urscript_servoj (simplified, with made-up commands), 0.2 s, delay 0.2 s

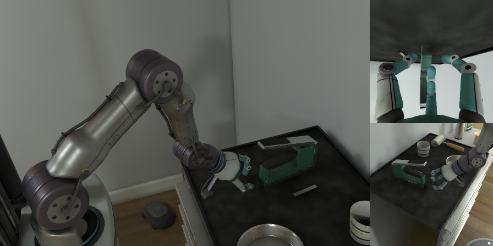R joints -19 51 122 -37 -60, 503 154 62, 66 23 -72, 6 94 35, 30, tips 0 -36 123, 25 14 123, -1 1 112. Torso joints 795. Camera 214 -641 837, 15 81 -57, 96 -25 -11
servoj([-0.3324, 0.8931, 2.1322, -0.6542, -1.0480])
rq_move(191)
set_thumb([0.000, -0.036, 0.123])
set_index([0.025, 0.014, 0.123])
set_middle([-0.001, 0.001, 0.112])
set_torso([0.795])

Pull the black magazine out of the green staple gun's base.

rq_move(173)
set_index([0.024, 0.015, 0.123])
set_middle([0.012, -0.007, 0.098])
